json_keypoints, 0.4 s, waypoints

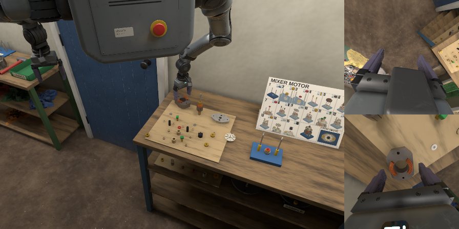R 432 -268 86, 0 0 -100, -37 93 0, 88. L 318 388 385, 0 0 -100, 0 -100 0, 94. Base. Camera -754 51 995, 74 -16 -66, -22 -98 -1
{"right": {"points": [431.9, -267.8, 205.9, 452.1, -318.1, 85.9, 411.7, -217.5, 85.9]}, "left": {"points": [317.6, 388.2, 504.5, 317.6, 331.2, 384.5, 317.7, 445.2, 384.5]}, "base": [0.0, 0.0, 0.000]}

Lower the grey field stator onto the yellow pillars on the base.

{"right": {"points": [433.6, -269.0, 171.1, 453.3, -319.6, 51.1, 413.8, -218.7, 51.1]}, "left": {"points": [317.9, 388.3, 504.7, 317.9, 331.3, 384.7, 318.0, 445.3, 384.7]}}
